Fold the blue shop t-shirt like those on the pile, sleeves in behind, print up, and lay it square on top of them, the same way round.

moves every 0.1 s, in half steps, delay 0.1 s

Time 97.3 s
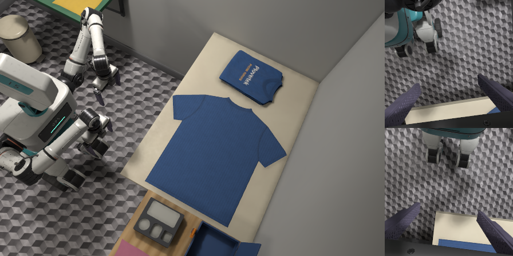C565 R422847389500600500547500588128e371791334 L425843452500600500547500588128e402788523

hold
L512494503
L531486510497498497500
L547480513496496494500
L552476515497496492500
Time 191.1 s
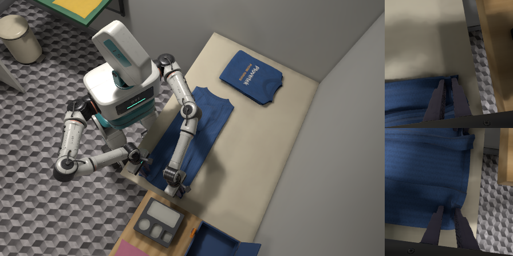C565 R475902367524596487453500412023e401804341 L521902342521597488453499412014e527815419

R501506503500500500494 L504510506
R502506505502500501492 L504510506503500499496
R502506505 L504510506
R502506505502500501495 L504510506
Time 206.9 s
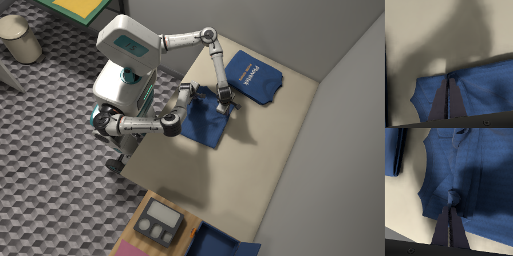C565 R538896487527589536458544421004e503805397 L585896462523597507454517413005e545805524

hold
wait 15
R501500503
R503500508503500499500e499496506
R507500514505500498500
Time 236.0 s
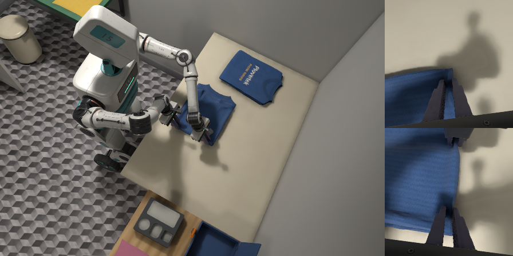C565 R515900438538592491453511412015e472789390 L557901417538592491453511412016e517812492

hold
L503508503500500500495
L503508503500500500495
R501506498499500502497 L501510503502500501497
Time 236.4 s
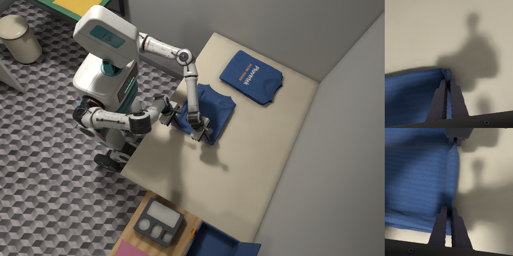C565 R515900438538592491453511412010e472789389 L557900417538592490453510412008e518812493

R500506500499500502497
hold
hold
L503510503
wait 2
R500504500500500500500
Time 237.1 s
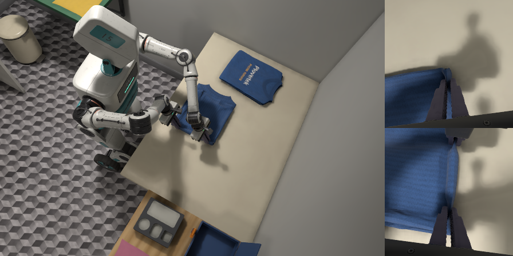C565 R515900438538592491453511412008e472789390 L557900417538592491453511412009e518812492

hold
R501506498 L501508503
hold
R500506500
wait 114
R502504501 L503508503
R504496506 L506500507
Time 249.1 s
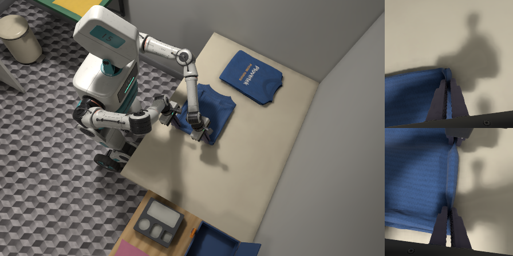C565 R515900438538592491453511412008e472789390 L557900417538592491453511412009e518812492

R507484510502500501500 L508488512502500501500
R509474513503500499500 L508478517503500499500
R509470515503500497500 L509474515503500499500
R509468515 L509468515503500499500
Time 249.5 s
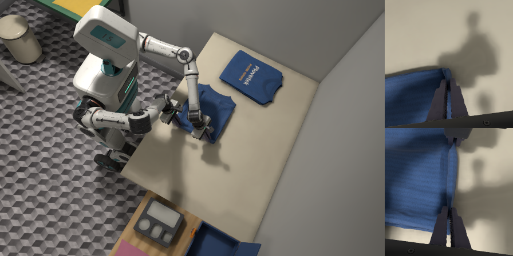C565 R516896440538592492453512412007e471787390 L558897420538592492453512412008e518809495

R509464513 L509464515503500499500
R509462515 L509462515503500499500
R507462514503500499500 L509460515
R509458515 L509458515
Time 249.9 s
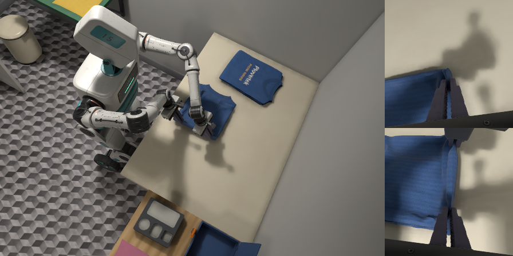C565 R518889443539592493453513412007e469784390 L560889423539592494453514413008e518804498

R510454516500500500500e490478508 L510456516
R510452516 L512452517500498500500
R510448516 L512446517
R511444514500498500500 L514442517500498500500
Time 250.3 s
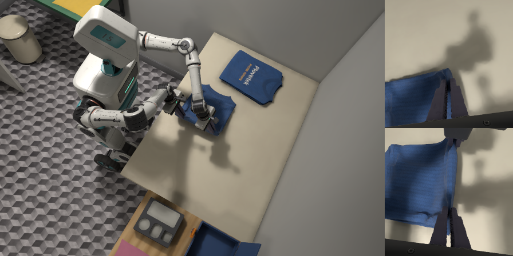C565 R520878447539592494453514413007e466780391 L563879427539592494454514412008e518799502

R514440513 L514440517
R514440513500498500500 L514440517500498500500
R514438513500498500500 L514440517500496500500
R512438512497496501500 L513440515500496500500
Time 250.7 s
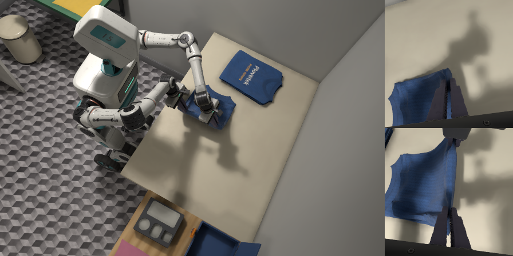C565 R523865450539592494455514412007e464776391 L566866431539592494455513412008e517794506

R509440509497496501500 L514438513499496502500
R508442506 L513440510
R509442504500496500500 L511442509498496499500
R508442502 L510442507498496499500
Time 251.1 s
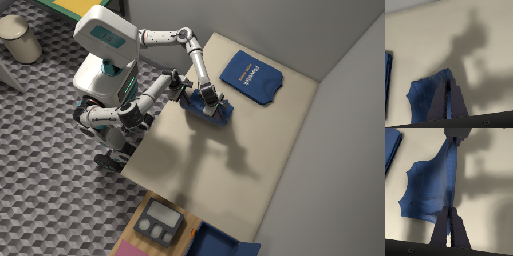C565 R525852451539592494457512411007e462774392 L568852433538592494457512411008e516790508

R507440499497496501500 L510440507497494501500
R506438496495494502500 L508440506497494501500
R507438494495492502500 L510436507496492500500
R507436494495492502500 L511436505495492502500
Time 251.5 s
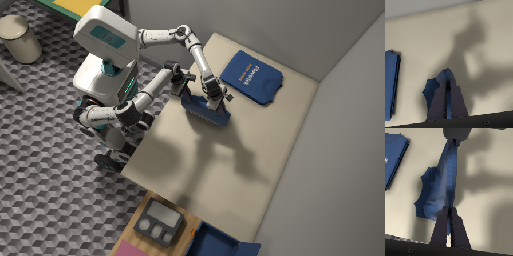C565 R527839451538592493461510409007e460771392 L570839435538592494461510409008e513786507

R505436494492490503500 L511436505492490503500
R505438494490490502500 L512436508492490503500
R506438492490490502500 L511438509492490503500
R507440490490488502500 L510442507490488502500
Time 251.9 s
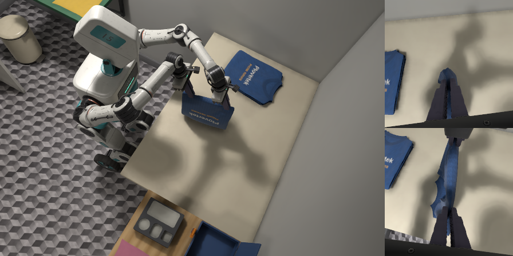C565 R528825450537593491467504406007e458769396 L573825436536593491467504406008e511783504

R505448489489488504500 L510446507490488502500
R505454489489488504500 L509454509490488502500
R505458489490488502500 L509460509490488502500
R503466488488488501500 L507466508488486501500
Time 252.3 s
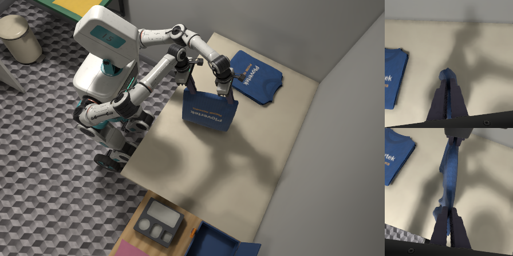C565 R529814447535593487476496403007e458767400 L575814438535593487476496403008e508780501

R501476487488490501500 L506474507488488501500
R502484490488488501500 L506482507488488501500
R502486490488488501500 L506486507488488501500
R501488487488488501500 L503488508488488501500
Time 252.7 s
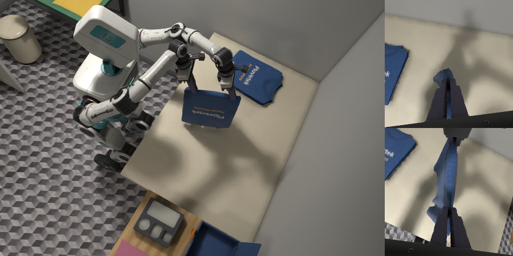C565 R530809445535592483485487402007e457766403 L576809440536592482485487402008e508779504

R500488485488488501500 L501490507488486501500
R499490484487488500500 L501490507488486501500
R499490484487488500500 L500490504488488501500
R499490482487486500500 L500490504487488500500
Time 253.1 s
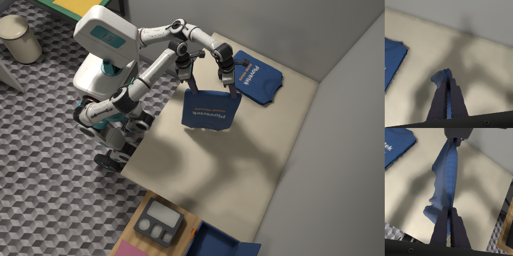C565 R530806442536590477494478403007e457765403 L576807441537590478495479402008e509778509

R500490480487486500500 L498490504487486500500
R500492480487486500500 L498492504487486500500e497490530
R498492481487486500500 L497492503485486500500
R498492479485486500500e485490493 L497492503485486500500
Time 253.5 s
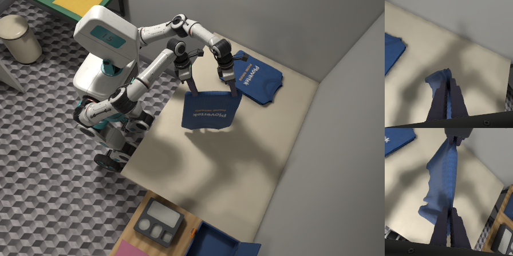C565 R530804437539588473505468405007e455765401 L576805442539588473504469405008e509777516

R498492479486486498500 L495492502485484500500
R497492479486486498500 L495492502485484500500
R497492477486486498500 L493492501486486498500
R500492476484484497500 L493494501484486497500
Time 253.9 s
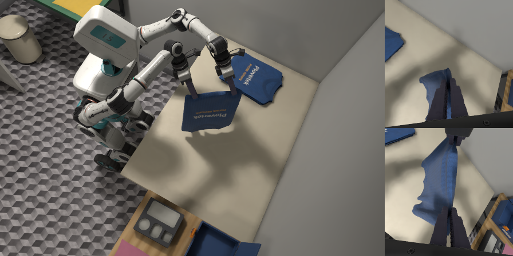C565 R529803433543584467514458410007e452763398 L575803442543584468515458410007e509776524

R498494475484484497500 L493494501484484497500
R496496474484484497500 L491494500484484497500
R496496474484484497500 L490496498484484497500
R499496473483484494500 L488496497482484496500
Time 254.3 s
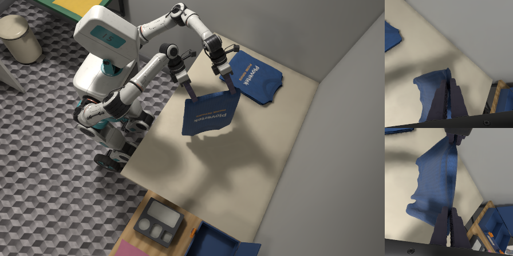C565 R529802427550579463523447418007e449762393 L573802442550579463523447418007e508775531

R499496473483484494500 L487496499483482494500
R497496472483482494500 L486496498483482494500
R497496472483482494500 L486498496483482494500
R498498471484484492500 L486498496484482492500
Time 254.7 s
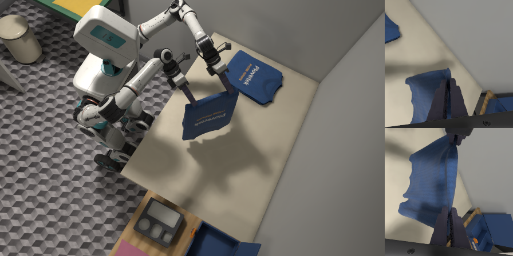C565 R529801421558571461531436430007e445761386 L570801442558571460531436430007e506774537

R498498471484484492500 L485498495484482492500
R496498470482482492500 L483498494483482490500
R498498471484482491500 L485498495484484491500
R499498482490490493500 L490498498489490495500
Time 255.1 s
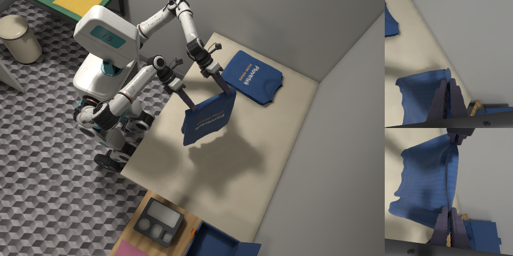C565 R528801415568562460535425443007e440762378 L567801440568562460534425443007e503772539

R501500494496496498500
R501500503
hold
hold
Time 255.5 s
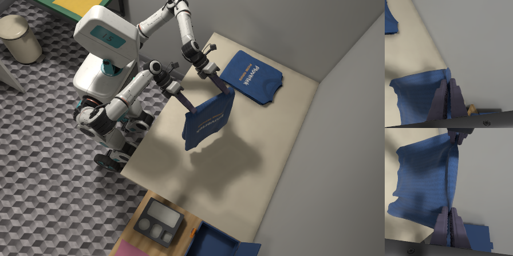C565 R528801413570560461535423446007e439762377 L566801440570560460535423446007e503771540

hold
hold
L499498502
hold
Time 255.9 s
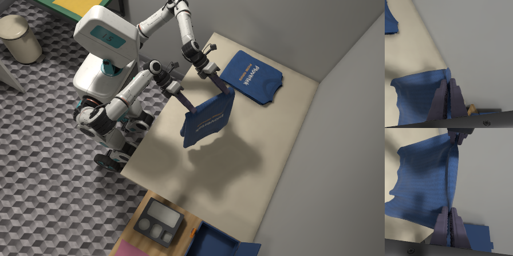C565 R528801413570560461535424446007e439762377 L566801440570560460535423446007e503771540

hold
hold
L500500500500498500500
hold
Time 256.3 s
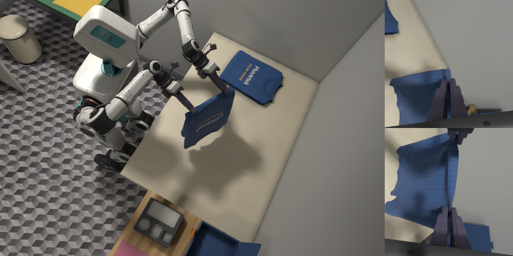C565 R528801413570560461535424446007e439762377 L566801441570560460535423446007e503771540

hold
hold
hold
hold
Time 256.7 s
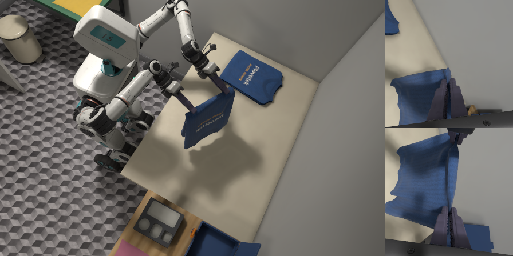C565 R528801413570560461535424446007e439762377 L566801441570560461535423446007e503771539

hold
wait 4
L500498500
R500490500e497486503 L500488500e497486501
R500472500e497470503 L500472500e497470501
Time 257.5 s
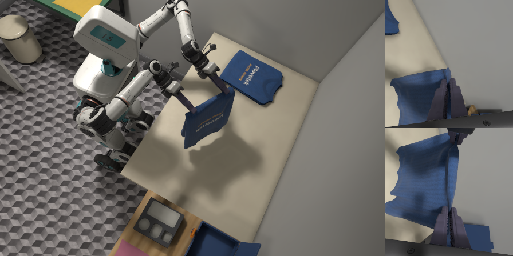C565 R528800413570560461535424446007e439761377 L566801441570560461536424446007e502770539

R498458499e499460502 L498460499e498460499
R498458499e500458500 L498458499e500458500
R500466500e500462500 L500466500e502464501
R500482500e502478501 L500482500e501478503
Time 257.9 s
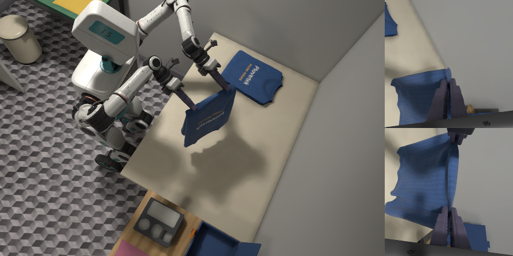C565 R528792413570560461535424446007e438752377 L566792440570560461535423446007e502762539

hold
hold
hold
hold
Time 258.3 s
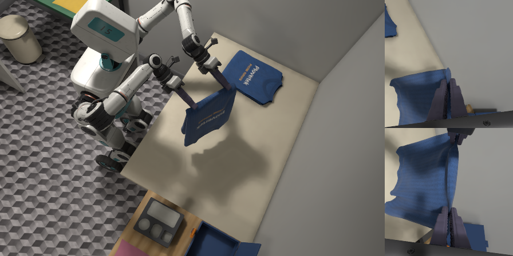C565 R528791413570560461535424446007e439752377 L566791440570560461535423446007e502761539

hold
L500498500
B492500500
B479500500
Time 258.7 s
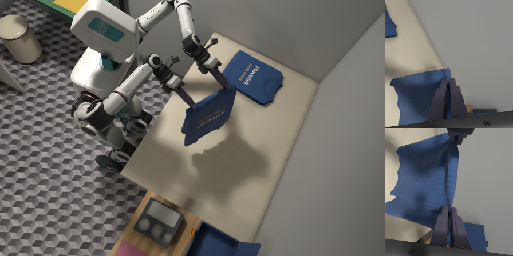C565 R528791413570560461535424446007e438751378 L566791441570560461536424446007e501761540

B464500500
B452500501
B444500501
B442500501
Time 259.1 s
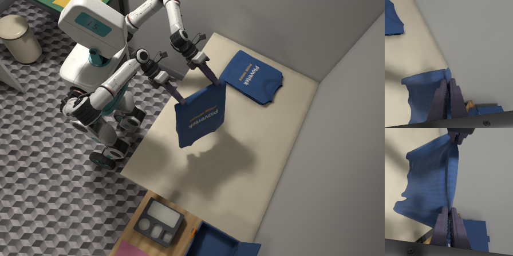C565 R510791420570560461535424446007e420751384 L547791448570560461536424446007e483761547

B445500500
B452500500
B463500500
L504502500500500500500 B477500501
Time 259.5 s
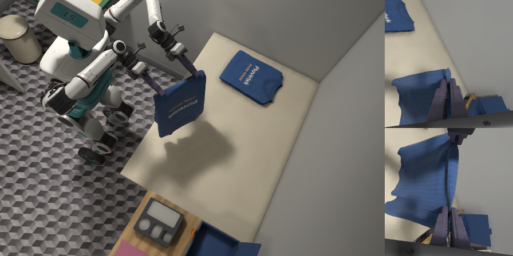C565 R489790428570559461535423446007e400751392 L527790455570560461535423446007e463761554

hold
B500500507
B502500517
B501500529
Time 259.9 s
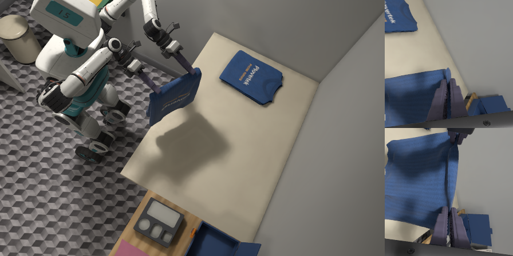C565 R489791431571560463537424447007e400752393 L526791459571560463537424447007e460761557

R497498505 B500500540
L500498504 B499500550
R501500503 B499500558
B499500565
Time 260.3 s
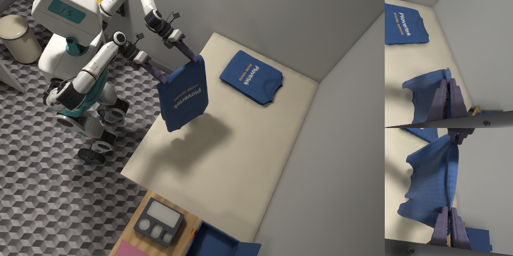C565 R496791449576560474544424453007e414751398 L529791482576560473544423453007e449761569

B500500571
L499500502 B500500576
B500500578
R499500502 B500500577
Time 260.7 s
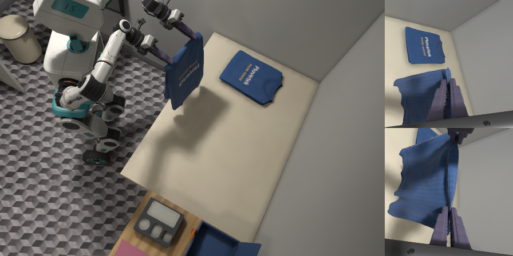C565 R501791477580560491553424464007e432751410 L525791518580560491553423464007e428761584

B500500576
B500500573
B500500568
B500500561
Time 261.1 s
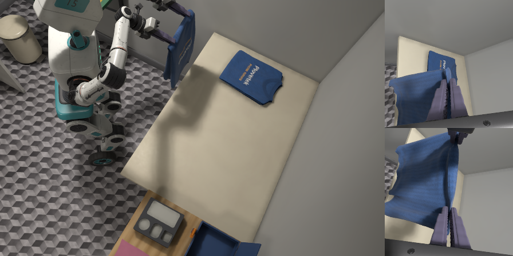C565 R500791506580560509560424477007e448751425 L515791550580560509560423477007e405761594

B500500553
R501498498 L501500498 B500500543
B500500533
L502500496 B500500522
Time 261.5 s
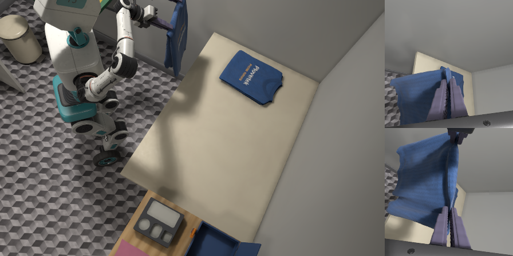C565 R496791523578560520563423485007e456751435 L505791569578560520562423485007e390761597

R499500497 B500500511
R500500496 L502500496 B504500500
B512500491
B523500482
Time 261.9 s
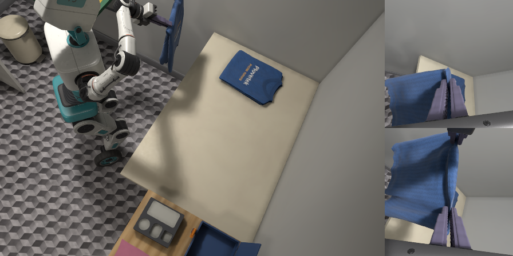C565 R497790524578559521563423485007e458751436 L506790570578559520562423486007e392761597

B534499475
B544499468
R505502498 B552498462
L503500499 B559498457
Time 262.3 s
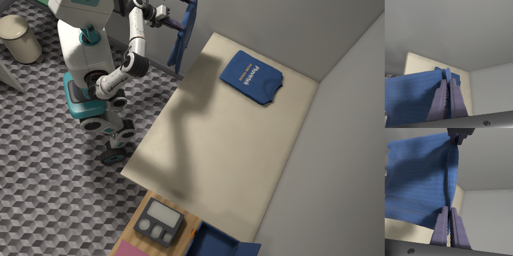C565 R517790519579560513561423480007e470752435 L530791564579560513561423480007e419761602

B563497454
B565497452
L501500498 B566497451
B565497452
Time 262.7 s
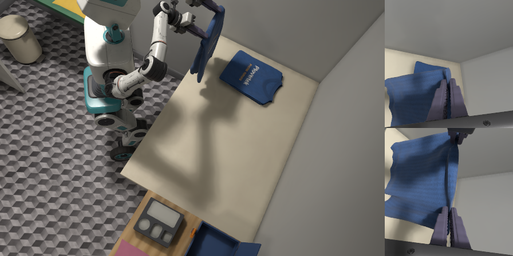C565 R547791508580560502558424471007e488752431 L566791550580560502558423471007e461761604

B562497454
B557498458
B550498463
B542499469
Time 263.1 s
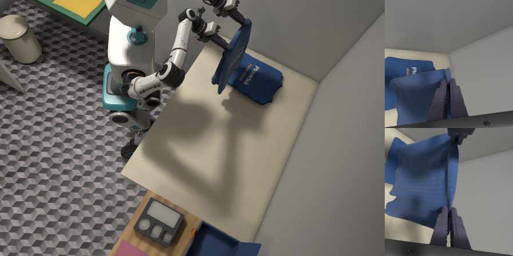C565 R573791494580560492554424464007e504752426 L597791533580560491554424464007e500761600

B533499475
B522500483
R497498503 L497496503 B511500492
hold
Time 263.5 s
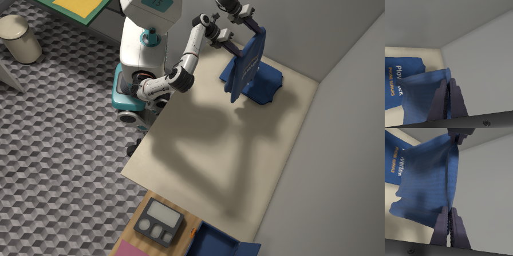C565 R583791487579560487552424461007e510752423 L609791525579560487552424461007e516761597

hold
hold
hold
R500500500
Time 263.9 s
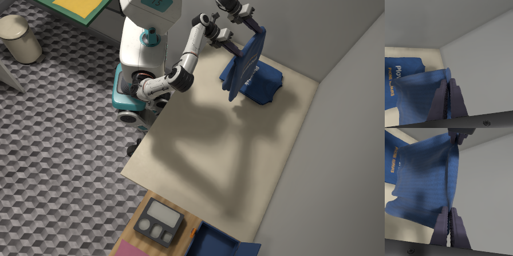C565 R582791487579560487551424461007e510752423 L609791525579560487551423461007e515761597

hold
hold
hold
hold
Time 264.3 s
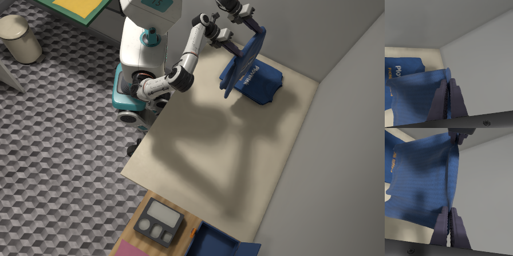C565 R582791487579560487551424461007e510752423 L609791525579560487551423461007e515761597

hold
hold
hold
hold
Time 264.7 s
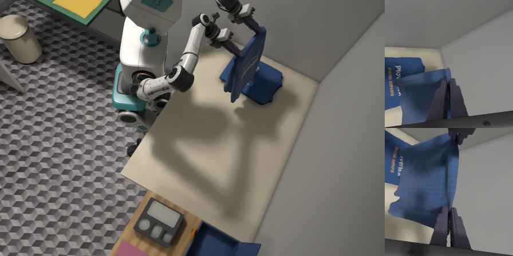C565 R582791487579560487551423461007e510752423 L609791525579560487551423461007e515761597

hold
hold
hold
hold
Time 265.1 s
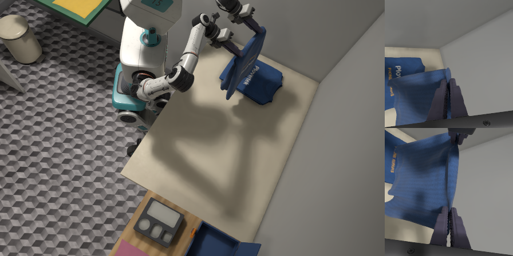C565 R582791487579560487551424461007e510752423 L609791526579560487551423461007e515761597

hold
hold
hold
hold
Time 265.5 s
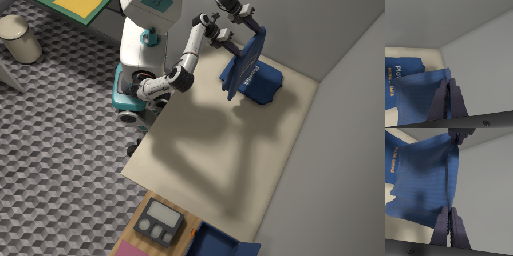C565 R582791487579560487551424461007e510752423 L609791526579560487551423461007e515761597

hold
hold
hold
hold
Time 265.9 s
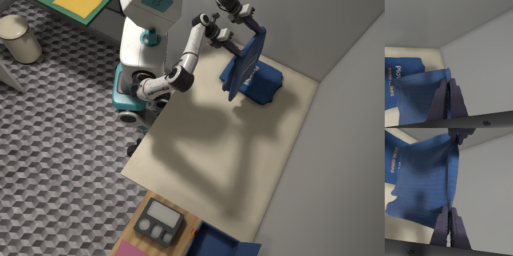C565 R582791487579560487551424461007e510752423 L609791525579560487551423461007e515761597

hold
hold
hold
hold
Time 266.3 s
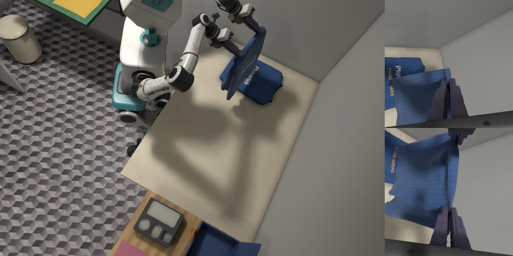C565 R582791487579560487551424461007e510752423 L609791525579560487551423461007e515761597

hold
hold
hold
hold
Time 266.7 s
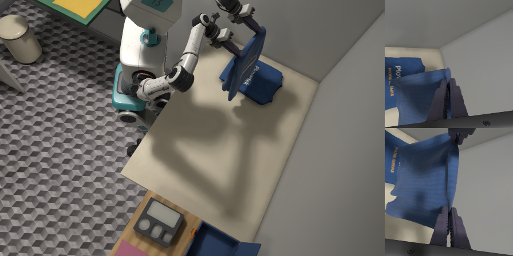C565 R582791487579560487551424461007e510752423 L609791525579560487551423461007e515761597

R504500500499500497500 L504500500499500497500
R511500501497502497500 L511500501
R515500500497502497500 L517500501497502497500
R520500500497500497500 L520500500497502497500
R524500500496500494500 L522500501496500494500
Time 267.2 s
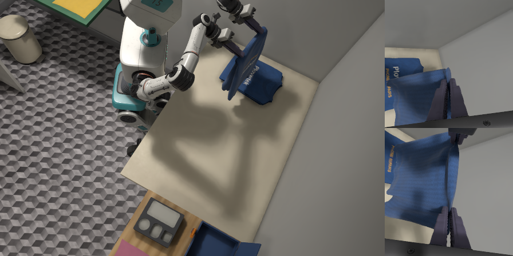C565 R585791487580558486549422462007e511752425 L611791526580558485550422462007e516762597

R526498501496500494500 L526500501496500494500
R531500503494500493500 L531500503494500493500
R539500502494498493500 L538500504493498492500
R543500502493498490500 L542500504493498490500
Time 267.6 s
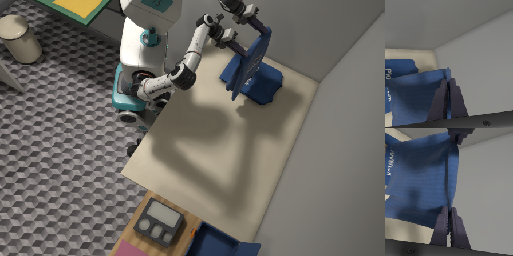C565 R591791488583554484546418465007e514753427 L617791526583554484546418465007e519764598

R546500501493498490500 L545500503493500490500
R549502503493498490500 L547500504493500490500
R552500502493500490500 L549500503492498490500e515510491
R552500502492498490500 L552500502492498488500
